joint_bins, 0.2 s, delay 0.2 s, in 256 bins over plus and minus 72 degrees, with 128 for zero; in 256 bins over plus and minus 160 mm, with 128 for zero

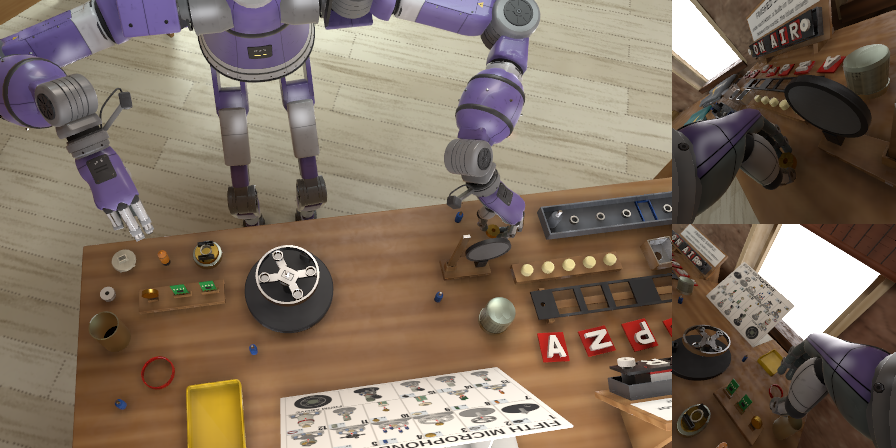R joints 69 76 -20 132 72 -70 30, 468 -245 243, 20 7 -98, 92 33 21, 36, tips 15 21 124, 24 72 125, 6 72 125, -10 40 66. L joints 95 75 -84 109 42 -81 102, 480 438 30, -1 0 -100, -50 -86 0, 21, tips 15 -29 124, 24 -65 125, 6 -64 125, -10 -40 62. Torso joints 400. Base. Camera 988 -13 1147, -45 10 -89, 16 99 3

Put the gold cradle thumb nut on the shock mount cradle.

128 128 128 128 128 128 128 96 128 128 128 128 128 128 128 128 128 128 128 128 131 117 131 132 130 112 137 14 127 127 128 128 128 128 128 129 128 128 128 127 128 128 128 128
